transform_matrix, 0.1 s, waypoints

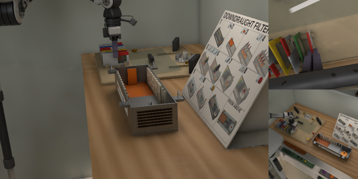R 633 121 859, 0 0 -100, -1 -100 0, 3. Base. Camera 483 -1541 1232, 12 94 -30, 99 -15 -6
matrix: 1.000 -0.006 0.003 0.633 -0.006 -1.000 0.001 0.121 0.003 -0.001 -1.000 0.859; gripper: 0.003
base: 0.000 0.000 0.000

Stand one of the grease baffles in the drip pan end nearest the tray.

matrix: 1.000 -0.015 0.004 0.634 -0.015 -1.000 0.002 0.116 0.004 -0.002 -1.000 0.910; gripper: 0.000
